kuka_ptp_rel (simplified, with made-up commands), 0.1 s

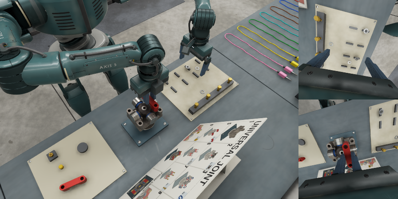R joints 100 8 -97 79 100 -86 -109, 476 25 167, 1 0 -100, 0 100 0, 18. L joints 70 62 -68 111 -98 97 -44, 425 291 114, 1 1 -100, -100 1 -1, 110. Torso joints 430. Base. Camera 761 -211 716, -43 35 -83, 62 78 1

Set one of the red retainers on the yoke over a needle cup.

R: PTP_REL {A1 -0.45, A2 -1.11, A3 -0.05, A4 -1.05, A5 -0.28, A6 0.19, A7 0.08}
R: GRIP(10.8)
